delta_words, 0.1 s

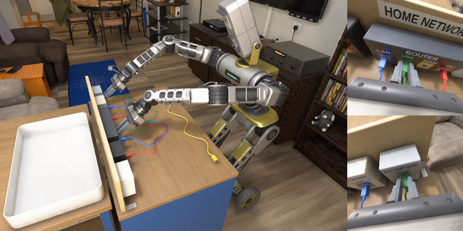R -368 669 1107, -70 65 -30, -39 0 92, 16. L -235 669 803, -70 65 -31, -40 0 91, 16. Base. Camera 1543, 1 59 81, 100 -1 0

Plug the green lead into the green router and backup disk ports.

R left 1 near 1 tipaway 0 close 16 L down 1 close 16
